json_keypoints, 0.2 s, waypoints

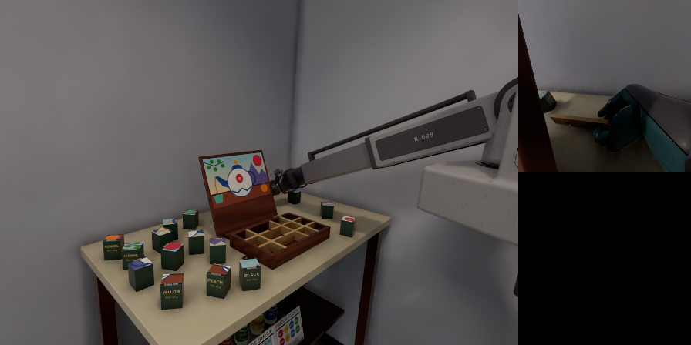R 715 379 11, -43 69 -58, 85 52 0, 20, tips 15 30 122, 23 65 123, 6 65 123, -8 32 79, -18 32 71. Base. Camera -277 740 390, 90 -38 -22, -38 -92 4
{"arm": {"points": [766.7, 296.3, 80.6, 698.1, 368.8, 11.1, 732.4, 390.0, 11.0], "thumb": [15.1, 30.1, 121.6], "index": [23.2, 65.4, 123.3], "middle": [6.2, 65.3, 123.0], "ring": [-8.4, 31.6, 78.5], "little": [-18.2, 32.0, 70.6]}, "base": [0.0, 0.0, 0.000]}

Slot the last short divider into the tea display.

{"arm": {"points": [766.8, 296.2, 80.7, 701.8, 370.9, 11.2, 728.8, 387.6, 11.1], "thumb": [15.1, 34.0, 121.6], "index": [23.2, 58.4, 122.3], "middle": [6.2, 60.3, 123.0], "ring": [-8.3, 31.4, 77.6], "little": [-18.0, 32.4, 70.1]}, "base": [-0.1, -0.1, 0.000]}
